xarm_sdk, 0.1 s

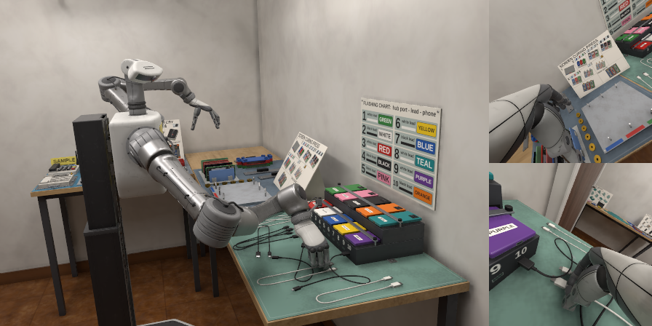R 561 -468 3, 14 3 -99, 6 -100 -2, 0, tips 18 43 122, 19 58 123, 7 47 75, -11 43 67. L 356 448 333, 0 0 -100, -100 0 0, 104, tips 9 10 133, 25 -112 135, 6 -113 135, -11 -113 131. Base. Camera 86 -1536 633, 22 95 -24, 97 -24 -5
right.set_servo_cartesian([561.0, -468.2, 2.6, -178.9, -8.2, 3.4])
right.set_gripper_position(0)
right.move_thumb(18.4, 43.1, 122.2)
right.move_index(19.3, 58.5, 123.4)
right.move_middle(7.2, 47.1, 75.1)
right.move_ring(-10.6, 43.4, 67.0)
left.set_servo_cartesian([355.7, 448.1, 332.8, 179.9, 0.0, -90.0])
left.set_gripper_position(850)
left.move_thumb(8.8, 9.9, 133.1)
left.move_index(24.9, -112.4, 134.8)
left.move_middle(6.5, -112.6, 135.3)
left.move_ring(-11.4, -113.2, 131.3)
base.move(0.0, 0.0, 0.0)

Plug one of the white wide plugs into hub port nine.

right.set_servo_cartesian([560.9, -467.6, 3.8, -178.8, -8.2, 3.4])
right.move_thumb(19.3, 51.3, 118.6)
right.move_index(20.4, 50.8, 119.6)
right.move_middle(7.2, 47.1, 72.1)
right.move_ring(-10.6, 43.4, 64.0)
left.set_servo_cartesian([355.8, 448.1, 332.8, 179.9, 0.1, -90.0])
